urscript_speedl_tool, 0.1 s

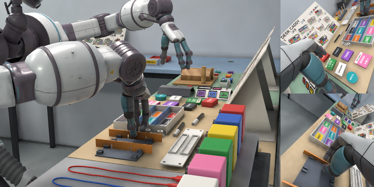R -19 369 1090, 0 100 0, 35 0 94, 16, tips 21 40 153, 30 76 155, 6 76 155. L 133 252 1585, 0 100 1, -57 -1 82, 119, tips 21 14 152, 30 -130 154, 6 -130 154. Base. Camera 406, 0 23 97, 100 2 0

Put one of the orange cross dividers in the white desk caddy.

speedl(in_tool([-0.001, -0.001, 0.015, 0.00, 0.00, 0.00]), a=5) # right
rq_move(220) # right
set_thumb([0.000, 0.000, 0.000]) # right
set_index([0.000, 0.000, 0.000]) # right
set_middle([0.000, 0.000, 0.000]) # right
speedl(in_tool([0.000, 0.000, 0.000, 0.00, 0.00, 0.00]), a=5) # left
rq_move(0) # left
set_thumb([0.000, 0.000, 0.000]) # left
set_index([0.000, 0.000, 0.000]) # left
set_middle([0.000, 0.000, 0.000]) # left
set_base([0.000, 0.000, 0.00])
